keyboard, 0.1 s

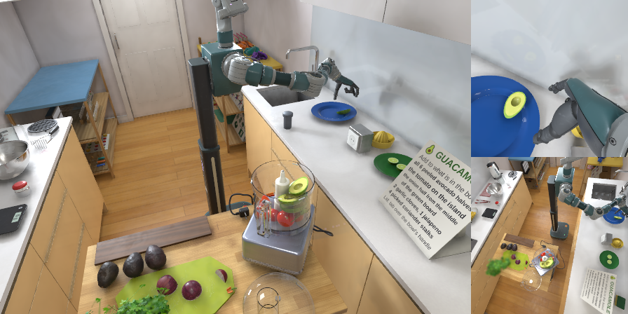R 581 739 1636, 10 99 -7, 99 -10 2, 96, tips 15 -12 123, 24 103 125, 7 105 125, -10 40 66, -21 39 59. Base. Camera 886, -4 56 83, 100 7 0

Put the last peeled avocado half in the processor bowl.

> d7 f8 w17 q2
